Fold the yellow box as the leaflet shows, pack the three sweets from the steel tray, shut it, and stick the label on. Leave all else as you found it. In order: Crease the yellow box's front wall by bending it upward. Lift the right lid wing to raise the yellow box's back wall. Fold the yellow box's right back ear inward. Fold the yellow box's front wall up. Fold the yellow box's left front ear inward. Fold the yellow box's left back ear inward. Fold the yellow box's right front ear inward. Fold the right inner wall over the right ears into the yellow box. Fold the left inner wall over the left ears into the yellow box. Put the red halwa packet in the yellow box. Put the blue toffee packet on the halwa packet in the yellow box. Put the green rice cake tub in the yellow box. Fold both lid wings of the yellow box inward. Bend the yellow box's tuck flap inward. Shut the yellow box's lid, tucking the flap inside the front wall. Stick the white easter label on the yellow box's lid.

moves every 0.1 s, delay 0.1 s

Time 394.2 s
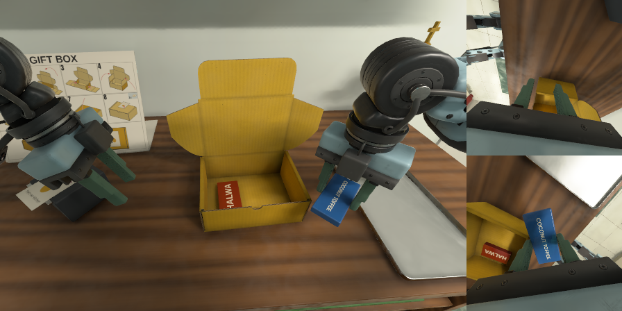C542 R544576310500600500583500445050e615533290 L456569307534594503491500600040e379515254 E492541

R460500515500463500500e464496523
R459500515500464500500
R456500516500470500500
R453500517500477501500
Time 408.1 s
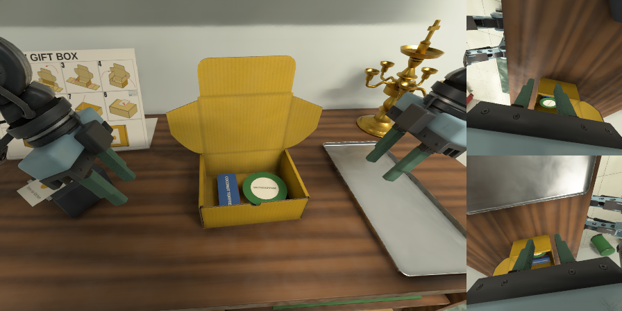C542 R571570319466594496511500401040e639539262 L456570306534594503491500600040e380515251 E492541

B475490504
hold
R498501505499500500500
R498501504
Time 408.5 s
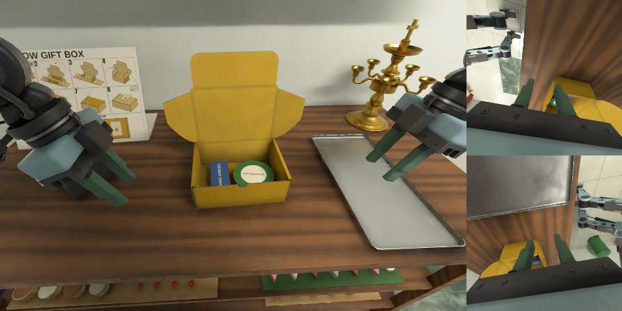C541 R571570320466594497511501401040e637540266 L455569307534594504491499600040e378516255 E492541

hold
hold
hold
hold
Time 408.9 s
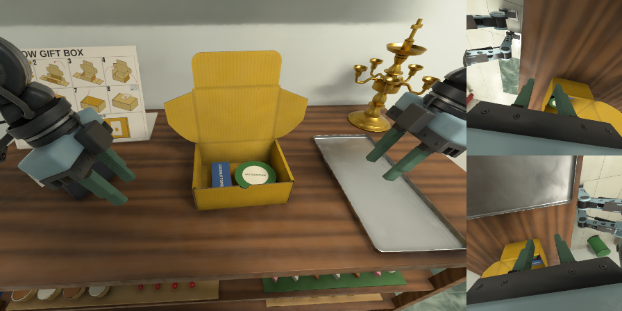C541 R571570320466594496511500401040e637540266 L456569307534594503491500600040e379515254 E492541

R491491522500505509500 L497494521501499493500
R482481543501509518500 L495486540501498485500
R478478552500511522500 L493484549501498482500
R477478553500511522500 L494484550501498482500e505516513
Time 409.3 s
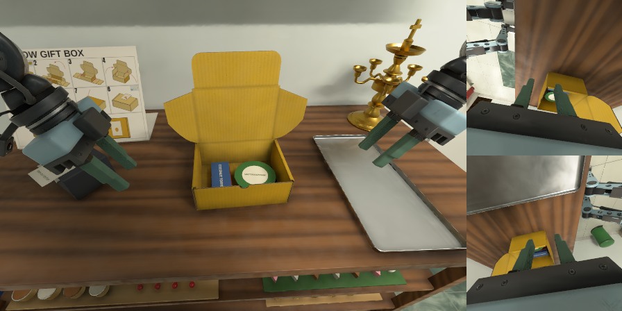C541 R567565329454589499505502400040e635540269 L455566315544590505490500599040e378519256 E492541

R477479552500510522500 L496484549502498482500e510513517
R475481551499509522500 L498483549502498482500
R473485551499508519500 L501485549501498482500
R473490547499506515500e471503528 L505488549501498483500
